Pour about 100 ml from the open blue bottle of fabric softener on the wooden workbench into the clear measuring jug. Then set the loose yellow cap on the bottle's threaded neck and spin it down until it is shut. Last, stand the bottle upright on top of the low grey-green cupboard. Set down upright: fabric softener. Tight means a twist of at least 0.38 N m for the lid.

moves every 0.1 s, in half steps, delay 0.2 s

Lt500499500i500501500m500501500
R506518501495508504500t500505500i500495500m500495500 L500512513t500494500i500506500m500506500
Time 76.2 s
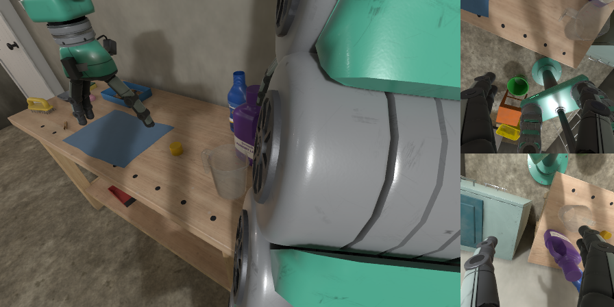C541 R529559358500600500403500523126t500425646i512574647m488574647e521492296 L436559350500600500597500477126t500575645i512426647m488426647e419495291

R516542501488520507500 L502530532t500488500i500512500m500512500
R528570501481532512500 L503550553t500488500i500512500m500512500
R537590499475540517500t500504500i500496500m500496500 L503562566t500490500i500511500m500511500
R543604500472548519500t500503501i500497501m500497501 L504572578500498500500t500493500i500511500m500511500
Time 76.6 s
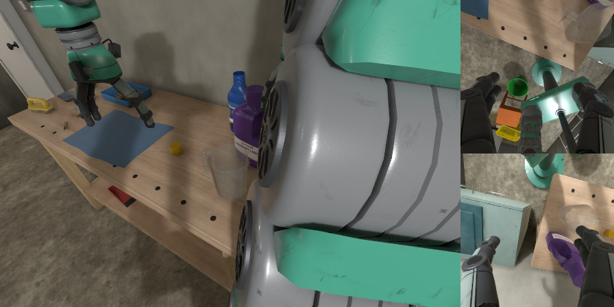C541 R531564358496600495405498532122t500430646i512569647m488569647e523493298 L436563355500600500597500477115t500567646i512435647m488435647e419496293

R544608502469550519500t500514503i500489502m500489502 L504576585t500495500i500509500m500509500
R543606507470552520500t500501500i500499500m500499500 L504580588t500495500i500504500m500504500
R542598518474550522500t500508501i500493501m500493501 L504580588t500494500i500503500m500503500
R537584542477550525500t500494498i500504499m500504499 L504580588503498500500t500496501i500507500m500507500
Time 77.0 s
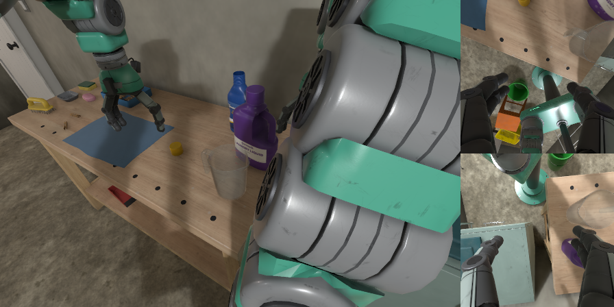C541 R539586357478595478421496562108t500438648i512562648m488562648e537501312 L437578371500600499598500478094t500557646i512447647m488447647e422504309

R531564564482548529500 L504578588t500502500i500502500m500502500
R526546591489548531500i500505498m500505498 L501580587t500499500
R524532610494548532500 L497580588502496499500t500490499i500506500m500506500
R521526623496550534500 L492580589502494499500t500497499i500499500m500499500
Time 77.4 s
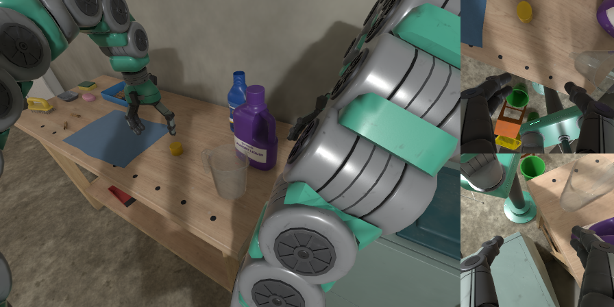C541 R546601367452585476449495586113t500434646i512564648m488564648e558516328 L438594389500600499598500479087t500555646i512451647m488451647e424516326

R519524627495550536500m500501500 L491576590504494499500i500498500m500498500
R519522627497548535500 L488578587503496500500
R519522627497550535500e553586553 L487574588503496500500
R515520625497550535500e547582545 L488568583502496499500
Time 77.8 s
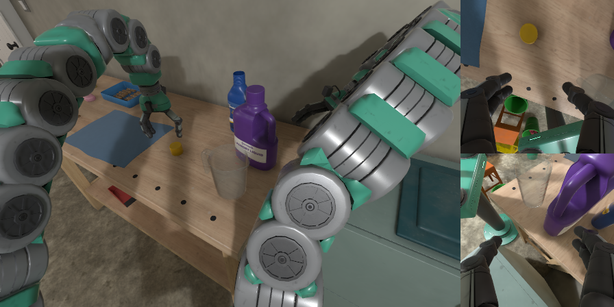C541 R550606392428569494483491598116t500433646i512566646m488566646e574534342 L436610406500600499598500482083t500551645i512450647m488450647e425531344

R515520625498550537500e541578537 L492558572502496499500
R501516620500546533500e523568533 L494542555
R484510608499540528500e503552528 L499530538
R455500592500530520500e479528526 L499518521
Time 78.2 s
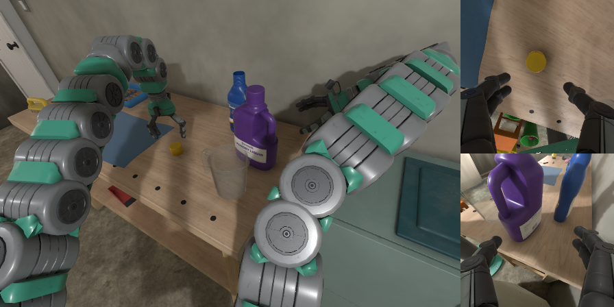C541 R553611419415549519519495598117t500433646i512566646m488566647e584553353 L434624422500600499599500485085t500552645i512449647m488449647e425550360

R427488579501520514500e461502525
R409480562
R408478548501504502500
R423480534
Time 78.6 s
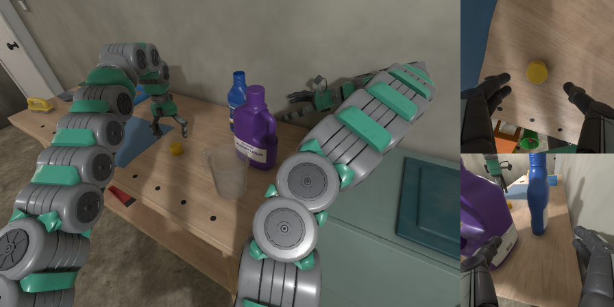C541 R543611437414538533537501593117t500433646i512566646m488566647e582560359 L434627426500600500599500485086t500552645i512449647m488449647e425558365

R443486521
R469492512
R486496505
hold
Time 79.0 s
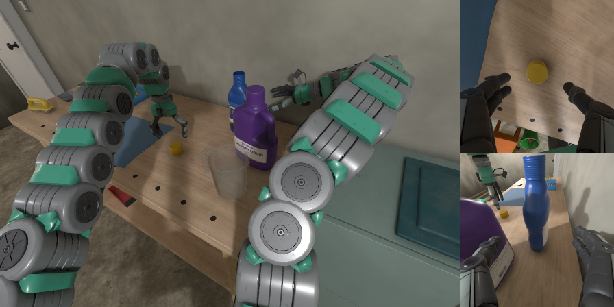C541 R530608443414538534537501593117t500433646i512566646m488566647e573557364 L434627426500600500599500485086t500552645i512449647m488449647e425558365

hold
R497502502500502500500t500501500i500498500 L500502500t500499500
R480516507500510500500t500505500i500494500m500495500 L501516502t500494500i500504500m500504500
R461530515500516500500 L501532502
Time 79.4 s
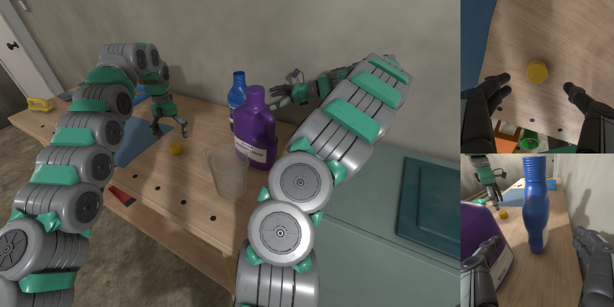C541 R529607444414538535538500593117t500433646i512566646m488566647e572556364 L434627426500600500599500485085t500552645i512449647m488449647e425558364

R443542521500522500500i500494500m500495500 L503544500t500496500i500504500m500504500
R435548524502524499500t500502500i500494501m500495500 L502548499i500504500m500504500
R433546524500518500500t500502500i500494501m500495500 L500548500t500499500i500504500m500504500
R435534524499512498500t500502500i500494500m500495500 L500542500i500504500m500504500
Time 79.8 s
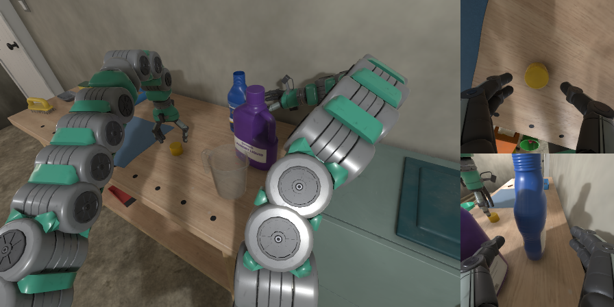C541 R520614447419537545548500587106t500438646i512559646m488561647e568556362 L434634427500600500599500485077t500547645i512453647m488453647e425559365

R439524522t500503500m500495500 L501530502t500497500i500505500m500505500
R447516520t500503500i500496500m500495500 L500520500t500497500i500505500m500505500
R462512516t500504500i500495500m500495500 Lt500495500i500505500m500505500
R474508512t500504500i500495500m500495500 Lt500495500i500505500m500505500
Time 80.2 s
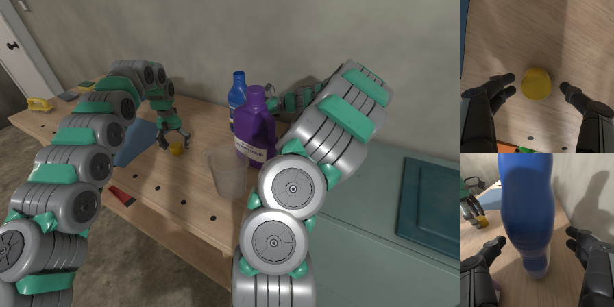C541 R507621452422538550554501584097t500441646i512553647m488555647e560559364 L434641427500600500599500485070t500545645i512458647m488458647e425562365

R488504507t500504500i500495500m500495500 Lt500495500i500505500m500505500
Rt500504500i500495500m500495500 L500500500t500495500i500505500m500505500
Rt500504500i500495500m500495500 Lt500495500i500505500m500505500
Rt500504500i500495500m500495500 Lt500495500i500505500m500505500
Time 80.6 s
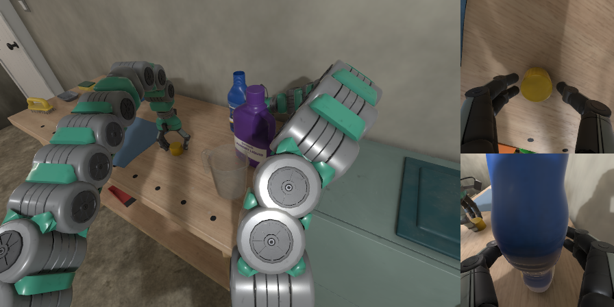C541 R503622454422538550555500584087t500445646i512548647m488550647e556560367 L434642427500600500599500485059t500539645i512463647m488463647e425562365

Rt500504500i500495500m500495500 Lt500495500i500505500m500505500
Rt500505500i500495500m500495500 Lt500495500i500506500m500506500
Rt500505500i500495500m500495500 Lt500495500i500506500m500506500
R500500500t500505500i500495500m500495500 Lt500499500i500506500m500506500
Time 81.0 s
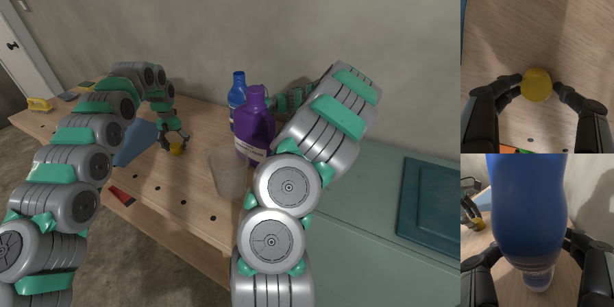C541 R503622454422538551555500584077t500450646i512542647m488544647e556560367 L434642427500600500599500485048t500534645i512469647m488469647e425562365

Rt500504500i500495500m500495500 Lt500494499i500504499m500504499
Rt500504500i500495500m500495500 Lt500482495i500512496m500512496
Rt500504500i500499500m500495500 Lt500471490i500520493m500520493
Rt500505500i500501500m500495500 Lt500469488i500523492m500522492
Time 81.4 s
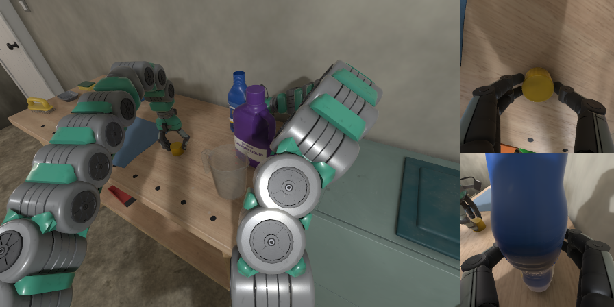C541 R503622454422538551555500584066t500455646i512537647m488538647e556560367 L434642427500600500599500485044t500533646i512472647m488472647e425562365

Rt500505500m500495500 Lt500469488i500524492m500523492
Rt500505500m500499500
Rt500505500m500501500 Lt500470489
Rt500501500i500499500m500499500
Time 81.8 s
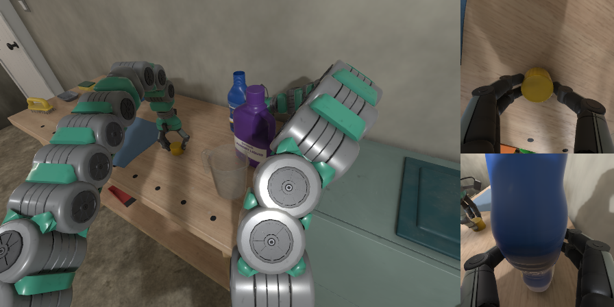C541 R503622454422538551555500584059t500460646i512538647m488535647e556560367 L434642427500600500599500485041t500530645i512472646m488473646e425562365

R500498500t500511498i500490499m500489498 L502496499
R503484498t500523494i500481497m500480496 L501482494500498500500
R509468496t500531490i500476494m500474493 L500464487497494500500
R523454490 L500450470493488500500
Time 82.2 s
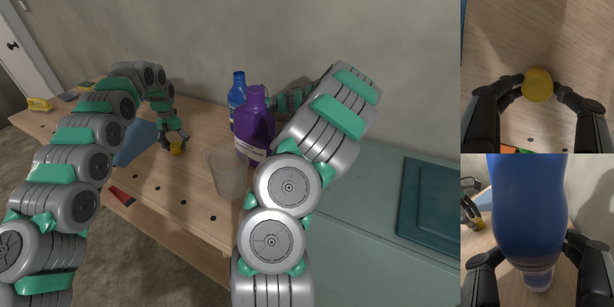C541 R503622454422538550555500584056t500463646i512537647m488534647e556560367 L434642426500600500599500485041t500530645i512472646m488473646e425562365

R539450485t500532490i500475494m500474493 L501448449490482500500
R560456479t500531490 L501452426484474499500
R578466473 L501456406479468499500
R593476470 L504462396476462498500
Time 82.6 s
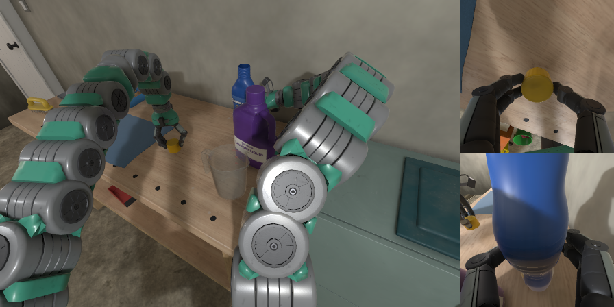C541 R508614452423538551555500584053t500464645i512535646m488533647e558555363 L434632418501600495600499495041t500530645i512472646m488473646e425555361

R602482465 L506470392472458496500
R601486458 L508480396471456495500
R595486447 L510488401471454492500
R586484434 L517496407471452489500
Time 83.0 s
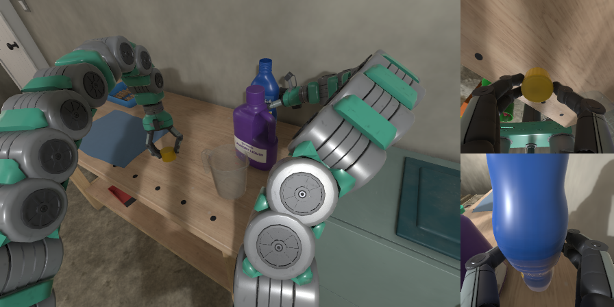C541 R527609445423538551555500584053t500464645i512535646m488533647e569552356 L435625397506598480598498522041t500530645i512472646m488473646e422542352

R575484420 L521500416472450486500
R565486410e548480421 L528504421471450485500
R560484401e544478413 L532498427474450482500
R555484395e541478408 L539498435476450478500
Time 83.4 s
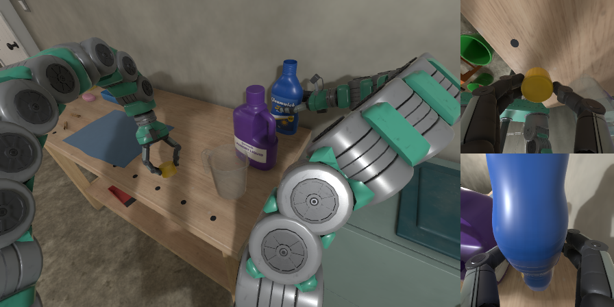C541 R544607431423538551555500583053t500464645i512535646m488533647e580551344 L440624378523592467585498553041t500530645i512472646m488473646e414537345

R553482394e536480409 L541498446479452479500
R541484396498496501500e528482415 L540494454481458479500
R524486396497494502500e519480423 L534496462484464482500e446508469
R498488398492490503500 L524496472489474489500e458508474
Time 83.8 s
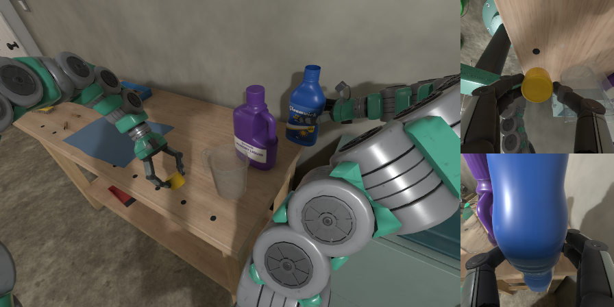C541 R556604410423538551555500583053t500464645i512535646m488533647e589547325 L448623365547581465562499579041t500530645i512472646m488473646e402535338

R478488399488488504500 L517498482494482492500e473506481
R456490400484484505500 L510498493496490495500
R443492400482482506500
R439490401482480506500 L500502500
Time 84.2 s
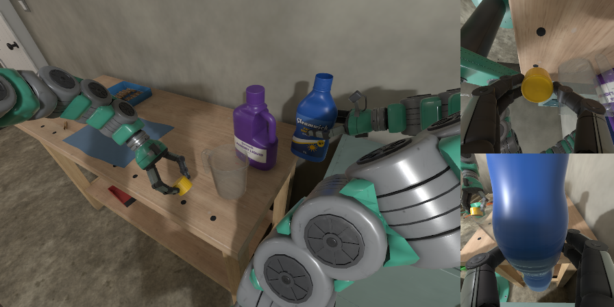C541 R554602389419539544550506586053t500464645i512535646m488533647e591542310 L453622360559575469547500588041t500530645i512472646m488473646e394536332

R439490401482480506500
R436492400482480506500
R438492399482482506500
R438492399482480506500
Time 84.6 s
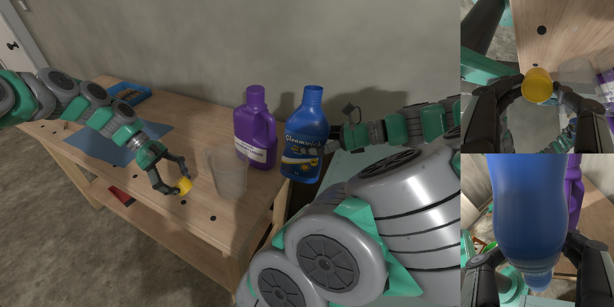C541 R542601368413540529539518590053t500464645i512535646m488533647e586537300 L454622360559574469546500589041t500530645i512472646m488473646e393537332

R439492403482480506500e466474478
R437494407482480506500e463476485
R432498414482480506500e462482494
R426508436479480506500
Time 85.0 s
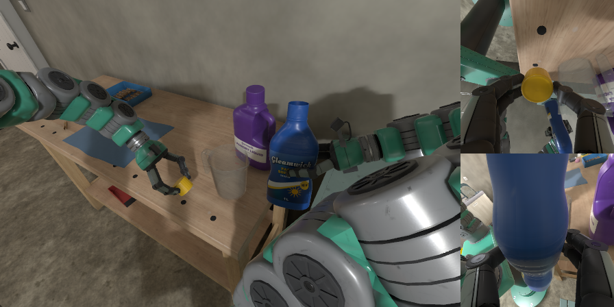C541 R529600348409540514527530591053t500464645i512535646m488533647e580532293 L454622360559574469546500589041t500530645i512472646m488473646e393537332

R416520459478478507500
R408532485476476505500
R404540506476476505500
R407540516479480506500
